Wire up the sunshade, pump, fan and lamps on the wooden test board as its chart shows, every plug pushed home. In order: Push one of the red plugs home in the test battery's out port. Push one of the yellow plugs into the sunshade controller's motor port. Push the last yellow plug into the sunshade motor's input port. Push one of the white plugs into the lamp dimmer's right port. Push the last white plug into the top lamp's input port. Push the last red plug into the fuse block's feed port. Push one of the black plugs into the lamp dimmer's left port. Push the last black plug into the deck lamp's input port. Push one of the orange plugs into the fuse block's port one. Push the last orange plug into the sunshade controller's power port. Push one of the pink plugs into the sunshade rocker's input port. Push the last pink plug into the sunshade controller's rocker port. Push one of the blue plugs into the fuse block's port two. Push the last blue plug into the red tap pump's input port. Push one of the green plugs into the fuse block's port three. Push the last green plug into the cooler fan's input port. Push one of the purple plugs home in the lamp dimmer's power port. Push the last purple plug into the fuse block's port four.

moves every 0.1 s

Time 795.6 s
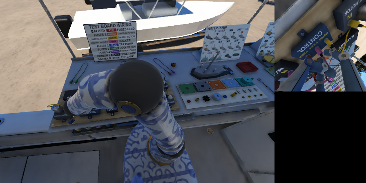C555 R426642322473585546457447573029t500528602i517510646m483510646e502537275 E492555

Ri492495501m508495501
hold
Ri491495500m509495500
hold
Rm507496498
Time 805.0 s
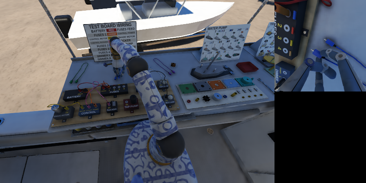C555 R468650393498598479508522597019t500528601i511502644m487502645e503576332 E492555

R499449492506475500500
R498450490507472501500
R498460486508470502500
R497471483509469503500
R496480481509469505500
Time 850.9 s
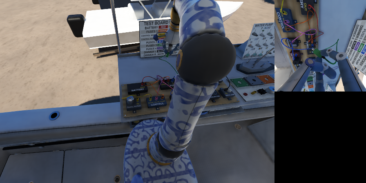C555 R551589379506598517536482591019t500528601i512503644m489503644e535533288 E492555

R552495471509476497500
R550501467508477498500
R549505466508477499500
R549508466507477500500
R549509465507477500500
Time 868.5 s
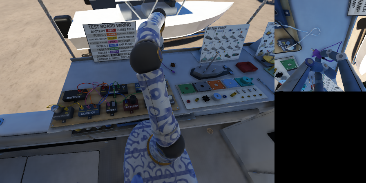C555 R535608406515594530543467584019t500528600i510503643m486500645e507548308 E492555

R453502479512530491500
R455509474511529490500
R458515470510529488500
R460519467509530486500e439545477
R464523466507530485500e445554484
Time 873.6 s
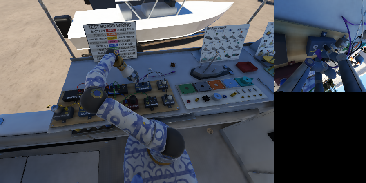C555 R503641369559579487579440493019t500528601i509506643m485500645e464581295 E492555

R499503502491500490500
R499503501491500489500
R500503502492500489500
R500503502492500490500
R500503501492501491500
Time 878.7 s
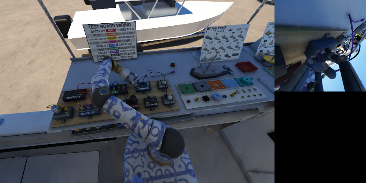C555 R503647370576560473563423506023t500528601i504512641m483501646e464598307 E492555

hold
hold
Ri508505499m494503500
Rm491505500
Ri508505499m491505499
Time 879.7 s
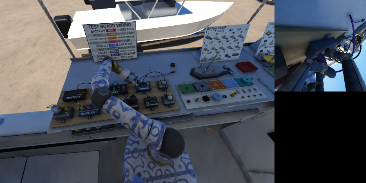C555 R503648370575560473564423506029t500528602i515512644m481508647e464598306 E492555

Ri501497503m503501500
hold
Rm502500500
Rm502500500
Rm503500500
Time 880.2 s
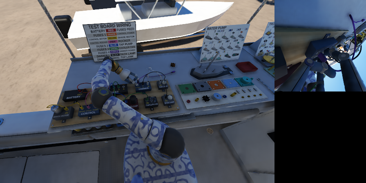C555 R503648370575560473564423506029t500528603i517510647m483509647e464598306 E492555

R500496499504500504500
R500492499507501509500m503499500
R501490498508501510500m502499499e498480486
R501491499509501510500m500500499e498481485
R500490500509501510500m498500500
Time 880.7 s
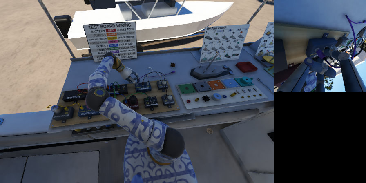C555 R503645369566573481573432496027t500528602i517510647m485509646e463590300 E492555

R501490500509501510500
R501490499509501510500
R501491499508501510500m499501500
R500495500505500506500
R500498500
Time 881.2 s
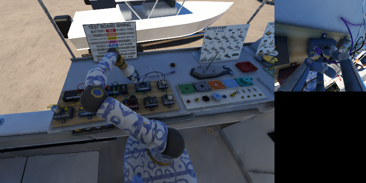C555 R503641370552585491584447486029t500528602i517510647m483509646e464579294 E492555

hold
R500500500500500500500
Ri492495500m508495500
Ri492495501
Ri491495500m509495500
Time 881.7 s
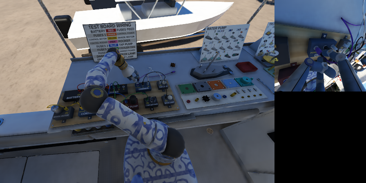C555 R503641370552585491584447486020t500528603i511506648m489506647e465579294 E492555

hold
Ri496497499
Ri494496497m506498499
Ri491496496m508497498
Rt500500499i489495494m509497496
Ri488496494m510497495
Ri486496492m511497493
Rt500500501i486498492
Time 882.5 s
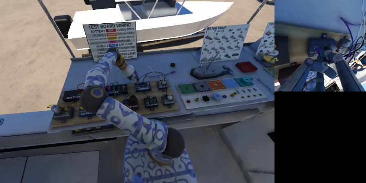C555 R503641370553585491584447486014t500528602i508503647m492504648e464579294 E492555

hold
hold
R499502499
R498503499
R499504499t500500498i500502501m503500499
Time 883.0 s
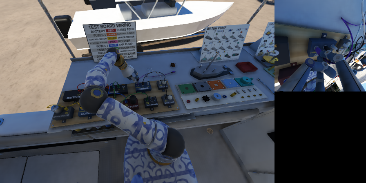C555 R503641370553585492583447486015t500528603i507503646m491505647e464579294 E492555

R499505499m505499498
R499506500t500500499i499501501m507498497
R500506500i497498500m508495497
R500507500t500500501i495494498m509491495
R500507500i492491496m509487494
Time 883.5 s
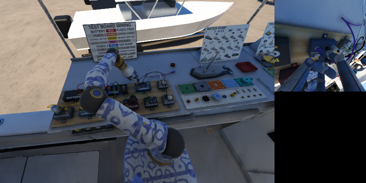C555 R502642370553584492583446486019t500528601i510508649m493508648e464580294 E492555

R500508500
R500510500
R500510500
Rt500500498i496495497m500495498
Ri493493495m500492498
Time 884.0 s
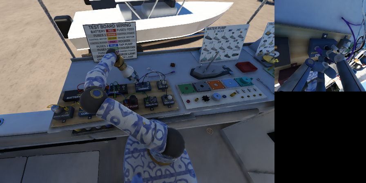C555 R502642370554584492583446486018t500528602i510507649m493508648e464580294 E492555

Rt500500499i491490492m501489496
Rt500500501i489485491m503485495
Ri489482491m507482493
Rt500500502i492484494m511486493
hold
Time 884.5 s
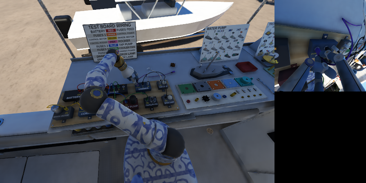C555 R502642370553584492583446486016t500529601i507501645m487498647e464580294 E492555

hold
Ri508505499m492505500
Rt500500499i508505500
Rt500499498i508505499m492505499
Ri509504499m492504500
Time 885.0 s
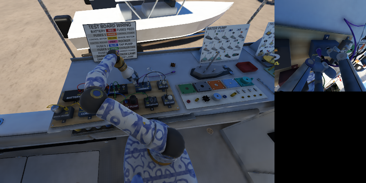C555 R502644369553584491583447486025t500528601i514505645m482502646e464580294 E492555

Rt500500499i508504499m498502500
Ri503503501m502503501
Rt500500501i499502503m504504501
Ri497501502m504504500
Rt500500502m502503500
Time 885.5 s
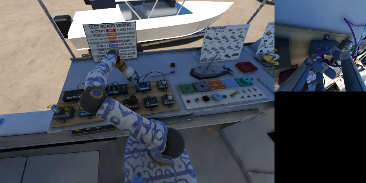C555 R502644369552585491584447486029t500528601i519509646m482507647e464580294 E492555

Ri498500500
Rm501502500
hold
R500498500m500501500
R497487501500498502500
R493475502500495504500
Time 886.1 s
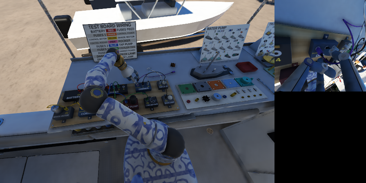C555 R501640370551586492585449488028t500528603i517509646m484509647e465579293 E492555

R493466503501488511500
R494463504501480518500e523455485
R497464504499476521500
R499467506497475521500
R501470507494475521500
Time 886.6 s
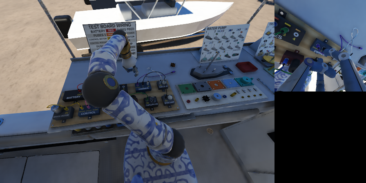C555 R498622373519598505595480525028t500528603i517509646m483510647e478556288 E492555

R501473507493475521500
R501474508491476521500
R501475508490477519500
R501485505493485512500
hold
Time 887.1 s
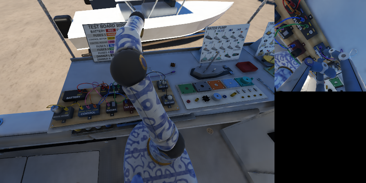C555 R498611375490599493581512558028t500528603i517509646m483509647e497547298 E492555

R499500499
R500500500
hold
R501501501500499500500
R504502502500495499500
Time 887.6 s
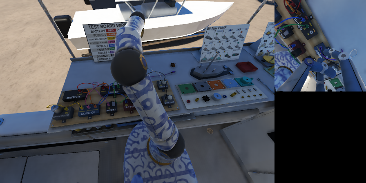C555 R498611376490599493579512560028t500528603i517509646m483509647e497547299 E492555

R508503505500490498500
R511505508501485498500
R515506511501480497500
R519507513500474496500
R523508515500470496500e512503517
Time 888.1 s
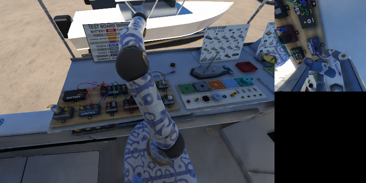C555 R507614381499600491552509585028t500528603i517509646m483509647e499549305 E492555

R526508517500466497500e516503518
R530507519499462497500e518504519
R533508521499459497500e519506520
R535507523498457498500e522506520
R538505523497455498500e525506520
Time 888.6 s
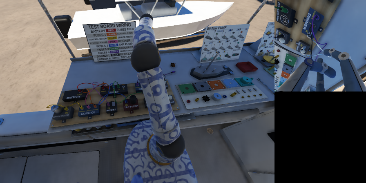C555 R525618392510599491481511597028t500528603i517509646m483509647e510552315 E492555

R541503523497454498500e527505518
R542501523497454498500e528505516
R543499522497455498500e529505514
R545497521497456498500e530505511
R545495519497458497500e531505509
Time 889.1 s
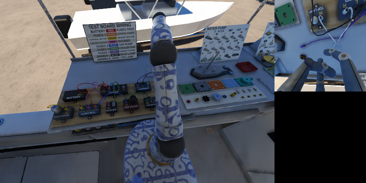C555 R549618403519598496415519549028t500528603i517509646m483509647e526556324 E492555

R545494517498461497500e530504507
R544492515498464497500e528503504
R541491513498467496500e526502503
R538491510498471496500e524502501
R534491507499475496500e521501500
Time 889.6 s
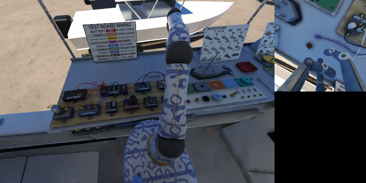C555 R571614410525597505404525489028t500528603i517509646m483509647e541558327 E492555

R530492506499480496500e517502498
R524493504499485497500e514502498
R517495503500489498500
R510496501500493498500
hold
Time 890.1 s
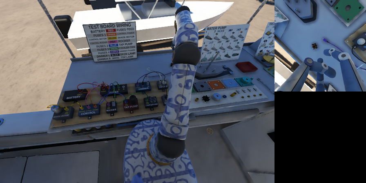C555 R581611412527596509410529468028t500528603i517509646m483509647e548559327 E492555

R501499500
hold
R500500500
hold
R499505500502500496500
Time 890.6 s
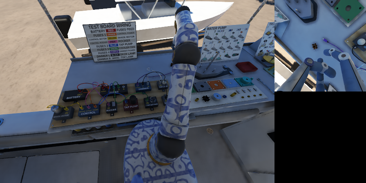C555 R582611412528595510410530468028t500528603i517509646m483509647e548559327 E492555

R498512499504500492500
R497523499503500492500
R498534500502500495500
R500543500
R500546499
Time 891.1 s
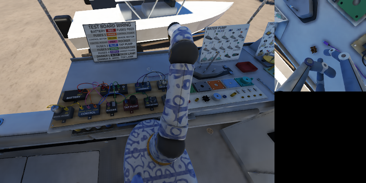C555 R581628412537592513413539469028t500528603i517509646m483509647e543556325 E492555

R499543500
R499538500500500499500
R500530499
R500523499
R500513500501500500500
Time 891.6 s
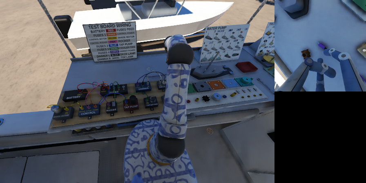C555 R581645412538592513414540469028t500528603i517509646m483509647e543560328 E492555

R500505500
hold
hold
hold
R505513500501500497500
R510526500502499494500
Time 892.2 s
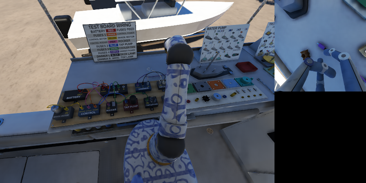C555 R582648412540591514414542470028t500528603i517509646m483509647e543561329 E492555

R510528500502499494500
R508522500502499496500
R504512500501500498500
R501503500500500499500
hold
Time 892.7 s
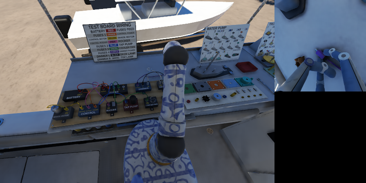C555 R586658412545588516418548470028t500528603i517509646m483509647e541564332 E492555

R500500499
hold
Ri492495501m508495500
Ri483490490m517490490
Ri483490490m517490490
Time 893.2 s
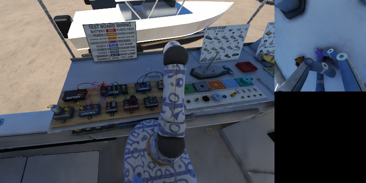C555 R586658412545588517418548470021t500528603i513506647m487506647e541564332 E492555

Ri482492489m518492489
Ri480497489m520497489
Ri478501489m522500489
hold
Rt500500498i478500488
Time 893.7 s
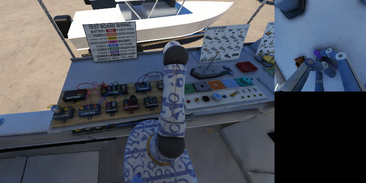C555 R586658412545588517418548470019t500528603i512502644m488502645e541564332 E492555

Rm522498488
hold
hold
hold
R495487502499507503500
R489474505498515508500
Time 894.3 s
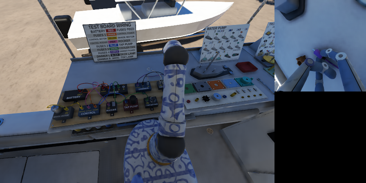C555 R584654413543589513414545475019t500528601i512502644m488502645e541564332 E492555

R483466508498522512500
R478463509498526515500
R475466511498528517500
R474472512500528517500
R479481510501524514500
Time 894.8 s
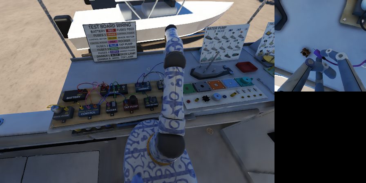C555 R571637418519598497404519520019t500528601i512502644m488502645e545576339 E492555

R483488507502518512500
R485491507502516510500
R484492507503517510500e506541513
R478493509505522512500e503518505
R473490511507526514500e500482493
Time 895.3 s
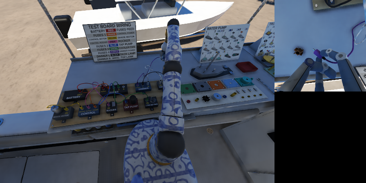C555 R560633423499600502416498554019t500528601i512502644m488502645e548591344 E492555

R471490510508527512500e496453483
R471492507508526510500
R468491504508527508500
R465491502509530507500
R461491499509532505500
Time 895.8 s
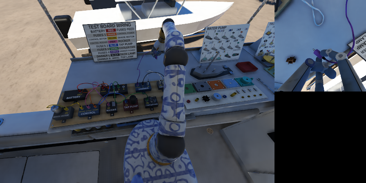C555 R542628427489597521456476587019t500528601i512502644m488502645e542567334 E492555

R460492496508533503500
R459493494506534502500
R458493492504534501500
R458493489504534500500
R458494487503534499500
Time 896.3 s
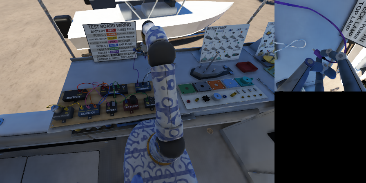C555 R520624423506594534516466593019t500528601i512502644m488502645e523554323 E492555

R459494485503534499500
R461496482504534499500
R463497477504534498500
R465497473503534497500
R466498469503534496500
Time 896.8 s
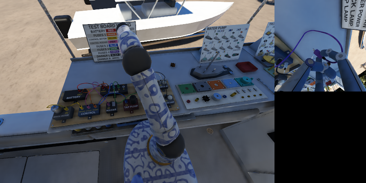C555 R500622412529591529566459563019t500528601i512502644m488502645e502555315 E492555

R469500465503534495500
R471500461503534494500
R471500460502534493500
R473501460500534493500
R475504460499534494500
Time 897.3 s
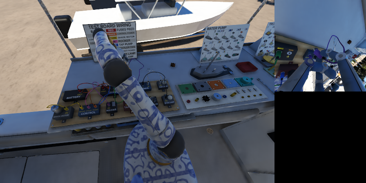C555 R485622390551586508585449511019t500528601i512502644m488502645e486564310 E492555

R479510459499534493500
R483517457498534492500
R491525460497531493500
R499531464497527494500
R504531471497521496500
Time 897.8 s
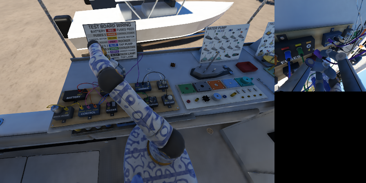C555 R479633369557579476572438467019t500528601i512502644m488502645e478573311 E492555

R505526478497515497500
R504517487498508498500
hold
hold
hold
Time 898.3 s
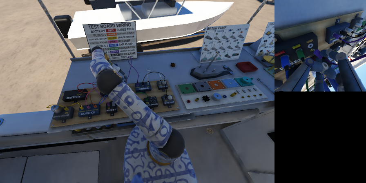C555 R480639364556577469566436462019t500528601i512502644m488502645e477575310 E492555

hold
hold
hold
R500505501499501500500
R500510501
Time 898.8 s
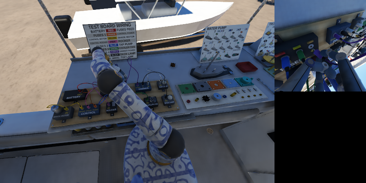C555 R480640364556577468566436462019t500528601i512502644m488502645e477575311 E492555

R500510501
R500507500
R499504501
R498502502500500501500
R495500503501500502500
